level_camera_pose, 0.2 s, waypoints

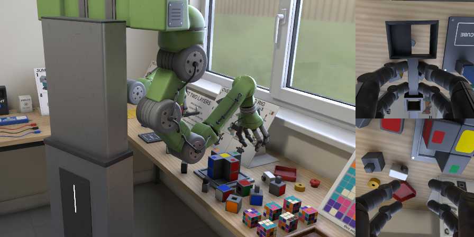R 309 513 1289, 26 94 22, -64 0 77, 40, tips 18 -28 147, 18 28 147, -18 28 147, -18 -28 146. L 10 511 1634, 0 100 -1, -48 1 88, 9, tips 19 10 146, 18 -15 146, -18 -14 146, -18 11 145. Base. Camera 680, 1 31 95, 100 -3 0
R577628572526594522436500577040t500500500i500500500m500500500r500500500 L503628659500600499452501588009t500500500i500500500m500500500r500500500 B500500500

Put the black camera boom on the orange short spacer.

Ri500501500m500501499 L497619668499600499453500588000t500470480i500543471m500542471r500460472
